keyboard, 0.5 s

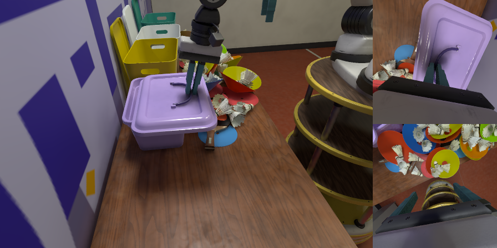R 297 183 912, 0 100 0, 14 0 99, 110. L 1 314 589, -22 97 -2, -97 -22 -8, 9. Camera 542, -3 60 80, 100 4 0

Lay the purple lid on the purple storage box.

L> a50 f13 w85 q1 x9
